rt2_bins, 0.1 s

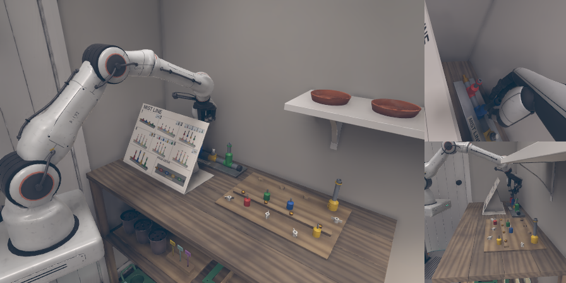R 749 291 148, -1 1 -100, 61 79 0, 22, tips 21 45 176, 33 88 179, 9 88 178, -14 57 93, -30 55 84. Base. Camera 110 -726 639, 52 74 -41, 82 -57 2

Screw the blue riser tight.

0 128 128 128 128 128 126 227 128 129 128 128 125 128 128 126 128 128 128 128 128 128 128 128 128 128
